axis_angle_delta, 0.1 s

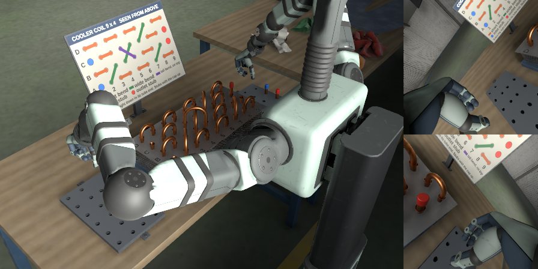R 502 -363 1023, -17 2 -98, 99 0 -17, 23, tips 12 -1 105, 18 34 97, 4 35 94, -8 28 56. L 469 378 1115, -1 1 -100, -100 1 1, 18, tips 13 -4 104, 16 -35 98, 4 -35 94, -8 -27 57. Base. Camera -284 782 1838, 51 -59 -63, -75 -66 0

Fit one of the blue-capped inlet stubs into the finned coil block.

right position: 0.0 -4.8 -2.4; rotation: -0.40 -0.92 0.00 1.1; thumb: 0.0 0.0 0.0; index: 0.0 0.0 0.0; middle: 0.0 -0.1 -0.1; ring: 0.0 0.0 0.1
left position: 0.0 0.0 0.0; gripper: 1.8; thumb: 0.0 0.0 0.0; index: 0.0 0.0 0.0; middle: 0.0 0.0 0.0; ring: 0.0 0.0 0.0
base: 0.0 0.0 0.0
